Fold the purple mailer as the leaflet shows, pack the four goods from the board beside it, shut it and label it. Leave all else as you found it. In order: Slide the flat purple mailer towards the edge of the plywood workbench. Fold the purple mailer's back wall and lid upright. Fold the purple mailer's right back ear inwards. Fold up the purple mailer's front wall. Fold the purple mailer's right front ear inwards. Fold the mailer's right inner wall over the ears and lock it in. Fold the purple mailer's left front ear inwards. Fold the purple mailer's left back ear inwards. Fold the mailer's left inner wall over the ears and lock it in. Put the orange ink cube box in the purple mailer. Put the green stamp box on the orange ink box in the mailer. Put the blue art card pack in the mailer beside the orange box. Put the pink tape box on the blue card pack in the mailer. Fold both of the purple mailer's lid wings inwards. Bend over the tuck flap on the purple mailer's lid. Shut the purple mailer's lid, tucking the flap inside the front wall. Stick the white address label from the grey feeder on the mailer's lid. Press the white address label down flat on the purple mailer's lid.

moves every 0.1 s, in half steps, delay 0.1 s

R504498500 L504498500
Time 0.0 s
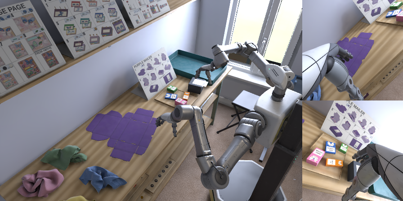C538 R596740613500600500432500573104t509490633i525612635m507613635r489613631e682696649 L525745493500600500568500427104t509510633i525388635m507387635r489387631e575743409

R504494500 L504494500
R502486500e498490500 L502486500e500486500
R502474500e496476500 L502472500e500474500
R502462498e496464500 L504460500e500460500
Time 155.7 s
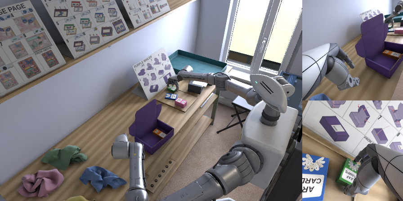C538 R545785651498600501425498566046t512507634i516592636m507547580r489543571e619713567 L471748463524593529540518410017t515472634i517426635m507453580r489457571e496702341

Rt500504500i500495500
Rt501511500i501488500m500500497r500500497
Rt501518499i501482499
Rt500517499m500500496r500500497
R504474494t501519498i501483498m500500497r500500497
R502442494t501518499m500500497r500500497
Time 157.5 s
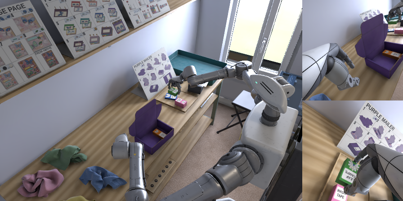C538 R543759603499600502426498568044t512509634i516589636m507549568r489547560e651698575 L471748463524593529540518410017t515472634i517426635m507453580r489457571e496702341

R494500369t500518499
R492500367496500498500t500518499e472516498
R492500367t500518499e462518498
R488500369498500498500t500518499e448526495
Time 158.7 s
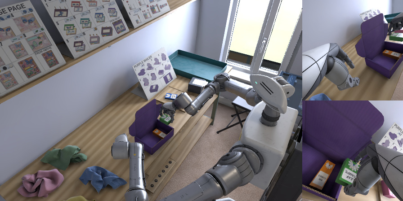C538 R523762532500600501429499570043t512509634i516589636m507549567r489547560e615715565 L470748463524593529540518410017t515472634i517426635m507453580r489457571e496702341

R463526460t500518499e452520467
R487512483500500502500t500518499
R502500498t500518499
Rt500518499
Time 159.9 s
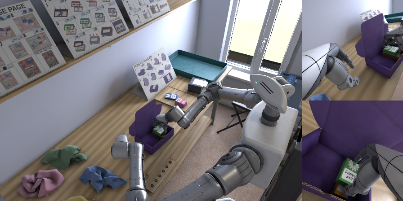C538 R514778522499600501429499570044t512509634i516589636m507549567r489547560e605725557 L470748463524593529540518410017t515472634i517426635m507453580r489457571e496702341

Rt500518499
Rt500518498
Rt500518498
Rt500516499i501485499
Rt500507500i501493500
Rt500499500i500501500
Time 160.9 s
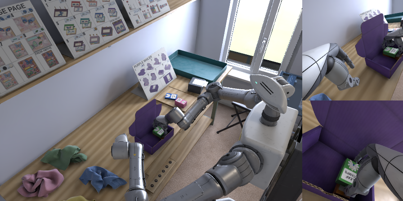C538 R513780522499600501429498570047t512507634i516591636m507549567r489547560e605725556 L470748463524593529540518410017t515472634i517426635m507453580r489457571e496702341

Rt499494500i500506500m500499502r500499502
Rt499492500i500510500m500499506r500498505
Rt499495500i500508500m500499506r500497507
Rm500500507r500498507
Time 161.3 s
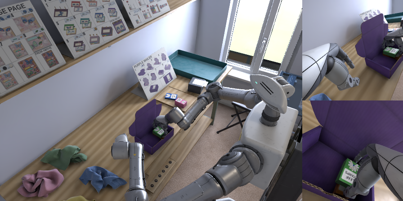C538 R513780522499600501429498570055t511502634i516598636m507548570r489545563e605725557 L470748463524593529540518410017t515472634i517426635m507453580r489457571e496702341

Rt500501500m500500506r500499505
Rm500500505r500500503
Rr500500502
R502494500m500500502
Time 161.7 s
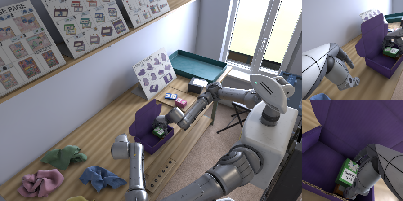C538 R513780522499600501429498570057t510501634i516601636m507547579r489543570e605725557 L470748463524593529540518410017t515472634i517426635m507453580r489457571e496702341

R502466500
R504428502
R515408513500508500500e497454518
R530410528500518500500e507454522
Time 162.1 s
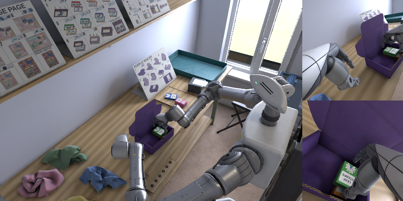C538 R513773523499600501429498570057t510501634i516601636m507547580r489543571e605722558 L470748463524593529540518410017t515472634i517426635m507453580r489457571e496702341

R555436552498532500500e526470526
R579468575498546498500e548490527
R590490592498554498500e560502526
R588496600500556496500e558480530
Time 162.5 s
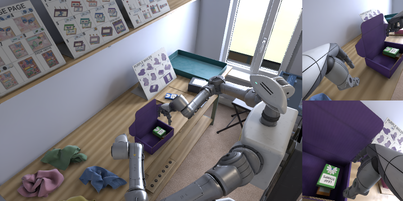C538 R523760532498600500445499584057t510501634i516601636m507547580r489543571e611716563 L470748462524592529540518410017t515472634i517426635m507453580r489457571e496702341

R573498607500552496500e556464532
R557498616500548498500e554466528
R538500625500540498500e545478519
R524502628502534498500e529484512
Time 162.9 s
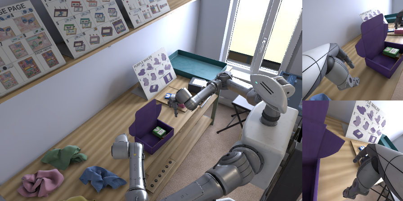C538 R538759553499600500478500598057t510501634i516601636m507547580r489543571e623711569 L471748463524593529540518410017t515472634i517426635m507453580r489457571e496702341

R512500629502530498500e516486507
R506500629502528500500e506488504
R504498631502528500500e496488502
R504500629504528500500e486490499
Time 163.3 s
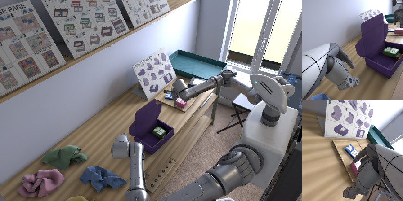C538 R540760580501600500501500600057t510501634i516601636m507547580r489543571e628708571 L471748463524593529540518410017t515472634i517426635m507453580r489457571e496702341

R502500628504526502500
R502500628504526502500
R502506626504526502500
R502516618504526500500
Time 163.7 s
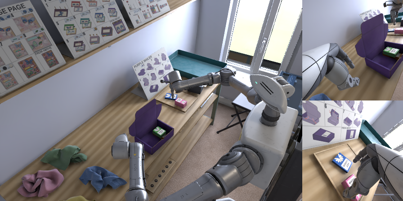C538 R541760606501600500520500598057t510501634i516601636m507547580r489543571e625706571 L471748463524593529540518410017t515472634i517426635m507453580r489457571e496702341

R502538592504520500500
R502562558504512500500
R504556526
R503528508
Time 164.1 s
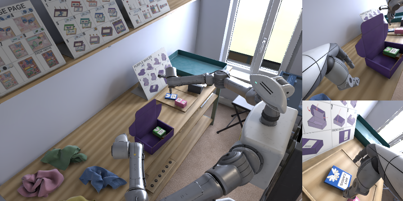C538 R541768626501600500534499594057t510501634i516601636m507547580r489543571e615709567 L470748463524593529540518410017t515472634i517426635m507453580r489457571e496702341

hold
hold
hold
hold
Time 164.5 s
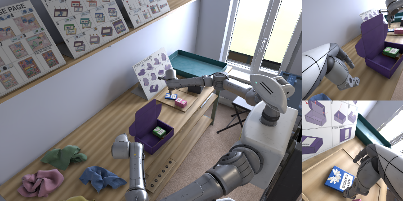C538 R541771627501600502534498594057t510501634i516601636m507547580r489543571e615711566 L471748463524593529540518410017t515472634i517426635m507453580r489457571e496702341

R500500498
R500500496
hold
hold
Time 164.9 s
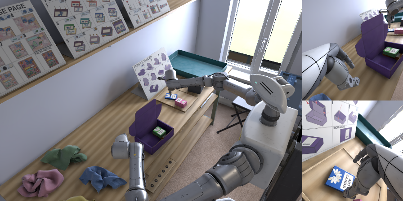C538 R541772627501600502534498594057t510501634i516601636m507547580r489543571e614711566 L471748463524593529540518410017t515472634i517426635m507453580r489457571e496702341

hold
R500522494500498500500
R499546490500496500500
R499558492500496500500
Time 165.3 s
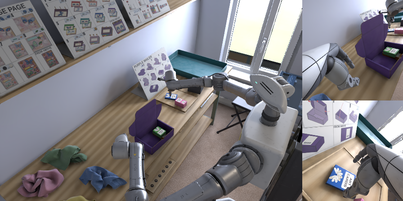C538 R540775626501600502533498594057t510501634i516601636m507547580r489543571e614712566 L471748463524593529540518410017t515472634i517426635m507453580r489457571e496702341

R502550498
R502540498
R504530498
R502516498
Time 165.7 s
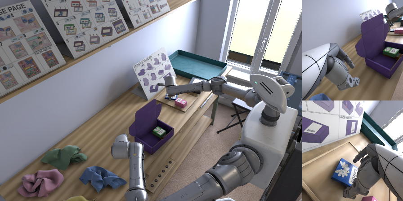C538 R540785626501600501532498595057t510501634i516601636m507547580r489543571e613718563 L471748463524593529540518410017t515472634i517426635m507453580r489457571e496702341

R502504498
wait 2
Rt501504500i500498500
Rt501505500i500496500
hold
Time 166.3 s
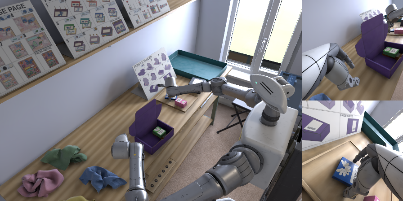C538 R540786626501600501532498595056t511501634i516600636m507547580r489543571e612719563 L471748463524593529540518410017t515472634i517426635m507453580r489457571e496702341

Rt501506501i500496500
Rt501506501i500496500
Ri500496500
Rt501504500i500496500
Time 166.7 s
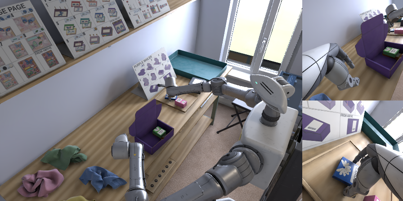C538 R540786626501600501532499595050t511504634i516594636m507547580r489543571e612719563 L471748462524593529540518410017t515472634i517426635m507453580r489457571e496702341

Ri500496500
Rt501504500i500496500
Rt501505500i500496500
Ri500496500
Rt501505500i500496500
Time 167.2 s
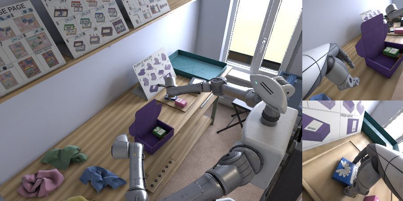C538 R540786626501600501532499595047t511505634i516590636m507547580r489543571e612719563 L471748463524593529540518410017t515472634i517426635m507453580r489457571e496702341

Rt501505500i500495500
hold
Rt500501501i500500499
Rt500507500i500494499m500500499r500500499
Rt501514500i501488499m500500496r500500497
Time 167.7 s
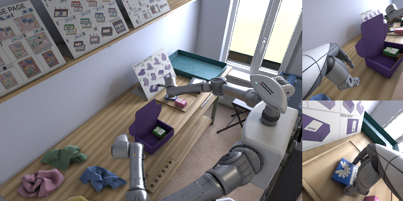C538 R540786626501600501532498595044t511507634i516587635m507547580r489543571e612719563 L471748463524593529540518410017t515472634i517426635m507453580r489457571e496702341

Rt501519499i502483498
R504484498t501519499m500500497r500500497
R504454500t501520499i501484498m500500497r500500497
R502416496t501519499m500500497r500500497e511458517
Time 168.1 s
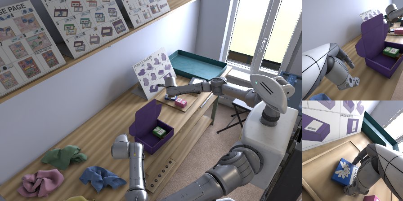C538 R540785626501600501532499595041t512508634i517585635m507547576r489543568e612719563 L470748463524593529540518410017t515472634i517426635m507453580r489457571e496702341

R503388490500498500500t501519499m500500497r500500497e519444521
R502392464500492500500t501519498m500500497r500501497e527450524
R503420426498484500500t501518498m500500497r500501497
R501454394498478500500t501518498m500500497r500501497
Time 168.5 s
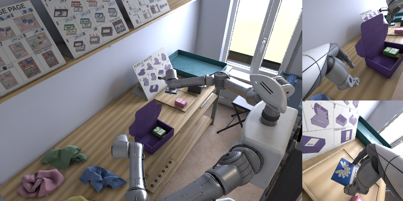C538 R540766623500600502530498595041t512509634i516585635m507548572r489544564e618709568 L471748463524593529540518410017t515472634i517426635m507453580r489457571e496702341

R502478378498476500500t501518498m500500497r500501498
R502492372496474498500t501518499m500501497e526504506
R502496370496472498500t501518499r500502499
R502498370496474498500t500518499
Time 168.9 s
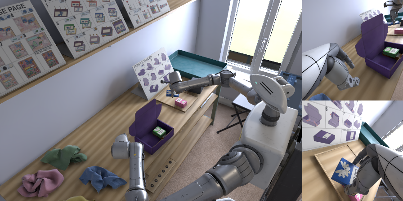C538 R540760600500600503514497599041t512510634i516586635m507548568r489545561e627709571 L471748463524593529540518410017t515472634i517426635m507453580r489457571e496702341

R500498368496474500500t500518499
R498498368496474500500t500518499e488514493
R498498370496472498500t500518498e479514491
R492498371496472498500t500518498e467506490
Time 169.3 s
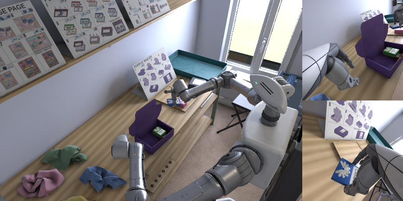C538 R540760574499600502495498600041t512509634i516586635m507549568r489547560e628711571 L471748463524593529540518410017t515472634i517426635m507453580r489457571e496702341

R482502375498470498500t500518498e451490489
R465504382498470500500t500518499e439490484
R449506389498468500500t500518499e428504473
R434508398498466500500t500518499e424512467
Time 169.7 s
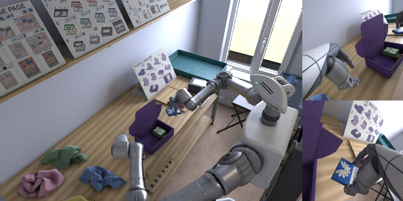C538 R536760549500600502475498597041t512510634i516586635m507549567r489547560e620711568 L471748463524593529540518410017t515472634i517426635m507453580r489457571e496702341

R426508409498466500500t500518499e422510463
R421508415500468500500t500518498e422508459
R421510415500468502500t500518498e425506455
R419510415500468502500t500518498e427502453
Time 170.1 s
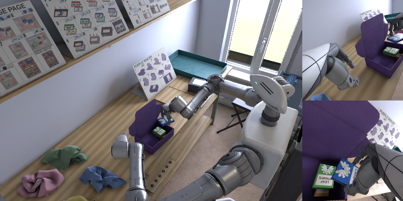C538 R521762529500600501453499588041t512510634i516586635m507549567r489547560e604713561 L470748463524593529540518410017t515472634i517426635m507453580r489457571e496702341

R421508417500468502500t500518499e431502451
R427516421500470502500t500518499e437506450
R438526434500474502500t500518499e451512455
R457526455500482504500t500518498e468514466
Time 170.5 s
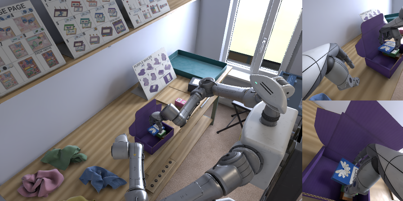C538 R505765512500600502435499576041t512510634i516586635m507549567r489547560e589713551 L470748462524593529540518410017t515472634i517426635m507453580r489457571e496702341

R481514479t500518498
Rt500518498
R504500500498498502500t500518499
Rt500518499
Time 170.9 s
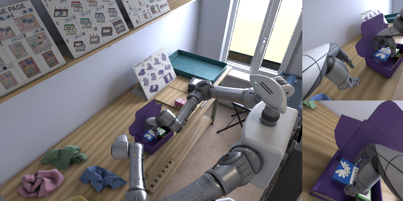C538 R499769506499600502429498571041t512510634i516586635m507549567r489547560e585715546 L470748463524593529540518410017t515472634i517426635m507453580r489457571e496702341

Rt500518499
R502514502t500518499
R502544502t500518498
R504570500t500518498
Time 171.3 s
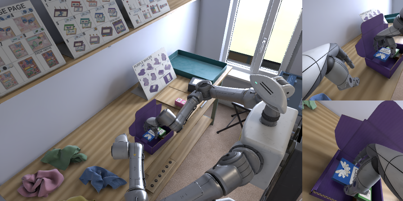C538 R499770506499600501429498570041t512510634i516586635m507549567r489547560e586716547 L470748462524593529540518410017t515472634i517426635m507453580r489457571e496702341

R504578500t500518498e503538484
R504564500t500517499
R504544500t500517499
R504524500t500518499
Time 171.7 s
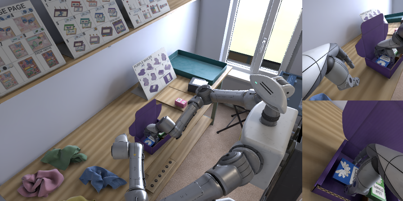C538 R499785506499600501429498570041t512510634i516586635m507549567r489547560e587724544 L470748463524593529540518410017t515472634i517426635m507453580r489457571e496702341

Rt500518499
Rt500518499
Rt500518498
Rt500518498
Rt500509500i501491499
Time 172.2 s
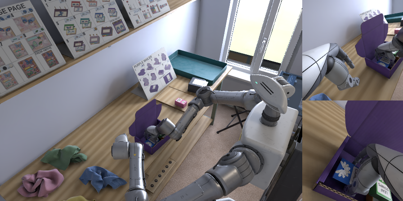C538 R499787506499600501429499570041t512509634i516585635m507549567r489547560e587725544 L471748462524593529540518410017t515472634i517426635m507453580r489457571e496702341

Rt500500501i500500501
Rt500499500i500501500
hold
Rt500499500i500500499
Rt500498500
Rt499494500i500504500m500500501
Rt498489500i500512500m500499506r500498505
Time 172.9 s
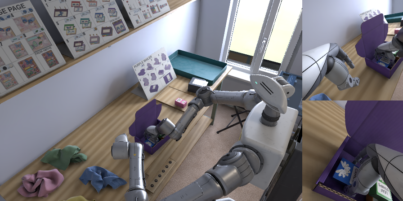C538 R499787506499600501429499570044t512509634i516589635m507549568r489547560e587725544 L470748463524593529540518410017t515472634i517426635m507453580r489457571e496702341

Rt498484499i500514500m500498508
Rt498485499i500508500m500498508r500499506
Rt499490499m500500506r500499506
R502498500m500501504r500499505
